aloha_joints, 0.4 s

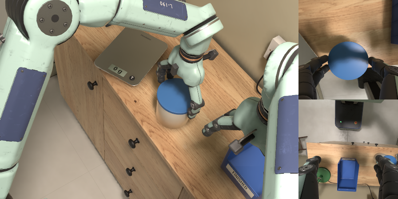R joints -38 31 -2 79 -46 99 -81, 531 21 313, 0 0 -100, 0 100 0, 152, tips 0 -92 177, 15 90 178, -15 90 178. L joints 6 31 6 92 -49 71 81, 619 307 124, 0 3 -100, -7 -100 -3, 113, tips 0 69 177, 15 -66 178, -15 -67 178. Torso joints 440. Camera 145 -109 999, 37 42 -83, 82 -56 9
[0.102, 0.537, 0.107, 1.598, -0.853, 1.248, 1.407, 0.74, 0.000, 0.069, 0.177, 0.015, -0.066, 0.178, -0.015, -0.067, 0.178, -0.658, 0.545, -0.032, 1.377, -0.796, 1.726, -1.406, 1.00, 0.000, -0.092, 0.177, 0.015, 0.090, 0.178, -0.015, 0.090, 0.178, 0.440]

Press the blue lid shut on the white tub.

[0.104, 0.541, 0.106, 1.603, -0.852, 1.235, 1.414, 0.76, 0.000, 0.071, 0.177, 0.015, -0.068, 0.178, -0.015, -0.068, 0.178, -0.658, 0.545, -0.032, 1.377, -0.796, 1.726, -1.406, 1.00, 0.000, -0.092, 0.177, 0.015, 0.090, 0.178, -0.015, 0.090, 0.178, 0.440]
